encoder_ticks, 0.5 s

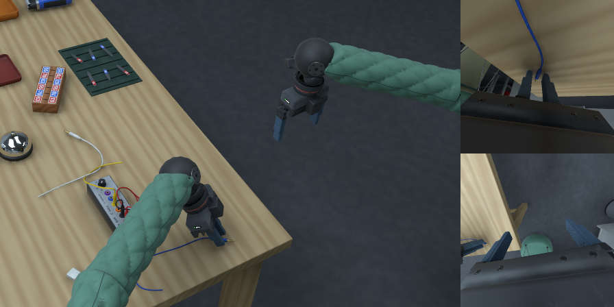R joints 98 41 -86 93 96 -99 53, 836 -202 161, 0 0 -100, 0 -100 0, 110. L joints 95 39 -100 97 122 -75 101, 749 78 18, -33 -38 -86, 75 -66 0, 20. Torso joints 466. Camera 83 742 1214, 51 -50 -70, -60 -79 12
3161,2518,1072,3111,3141,925,2648,110,3126,2493,915,3155,3439,1189,3195,20,466

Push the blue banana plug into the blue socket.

3161,2518,1072,3111,3141,925,2648,110,3124,2493,915,3155,3438,1190,3196,0,466
